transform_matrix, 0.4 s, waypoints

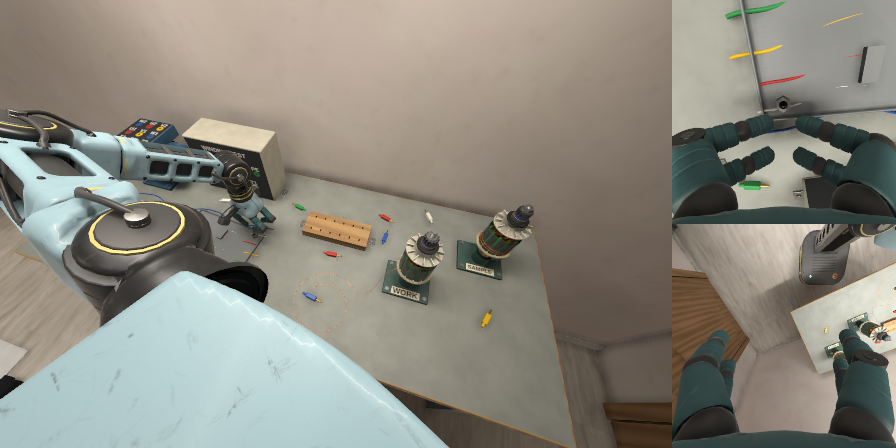R 272 -386 590, 0 0 -100, 0 100 0, 112, tips 19 -66 131, 19 66 131, -19 66 131, -19 -66 131. L 267 522 38, 0 -1 -100, -22 97 -1, 18, tips 19 18 110, 19 -17 109, -19 -17 109, -19 17 109. Base. Head 42 54. Camera 105 50 645, 44 39 -81, 67 -74 0
right matrix: -1.000 -0.001 -0.001 0.272 -0.002 1.000 0.001 -0.386 0.001 0.001 -1.000 0.590; gripper: 0.112; thumb: 0.019 -0.066 0.131; index: 0.019 0.066 0.131; middle: -0.019 0.066 0.131; ring: -0.019 -0.066 0.131
left matrix: -0.975 -0.224 0.000 0.267 -0.224 0.975 -0.005 0.522 0.001 -0.005 -1.000 0.038; gripper: 0.018; thumb: 0.019 0.018 0.110; index: 0.019 -0.017 0.109; middle: -0.019 -0.017 0.109; ring: -0.019 0.017 0.109
base: 0.000 0.000 0.000
head: 0.735 0.943

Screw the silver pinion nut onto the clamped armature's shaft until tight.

right matrix: -1.000 -0.001 -0.001 0.272 -0.001 1.000 0.003 -0.387 0.001 0.003 -1.000 0.590
left matrix: -0.967 -0.255 -0.003 0.266 -0.255 0.967 0.003 0.522 0.002 0.004 -1.000 0.000; thumb: 0.019 0.017 0.109; ring: -0.019 0.016 0.109
head: 0.733 0.942
